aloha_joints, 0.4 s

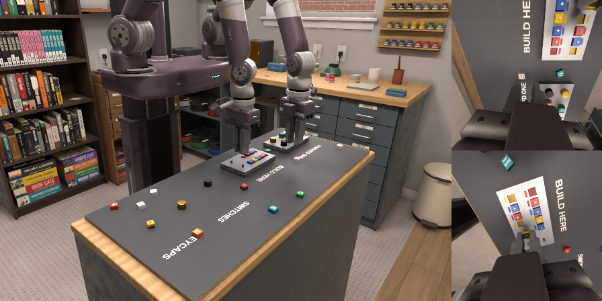R joints -22 32 33 102 -3 13 -59, 378 -61 913, 1 -1 -100, 99 -11 1, 14. L joints -15 43 21 88 -1 27 -85, 472 80 927, 1 0 -100, -98 19 -1, 24. Torso joints 799. Base. Camera 917 -755 1283, -60 69 -40, 75 66 1
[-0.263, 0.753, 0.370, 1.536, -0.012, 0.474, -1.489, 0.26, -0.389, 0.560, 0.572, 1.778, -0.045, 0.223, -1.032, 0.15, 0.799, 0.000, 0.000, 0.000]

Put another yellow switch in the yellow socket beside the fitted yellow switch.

[-0.264, 0.755, 0.369, 1.534, -0.011, 0.476, -1.485, 0.26, -0.439, 0.564, 0.570, 1.774, -0.004, 0.228, -1.124, 0.00, 0.799, 0.000, 0.000, 0.000]
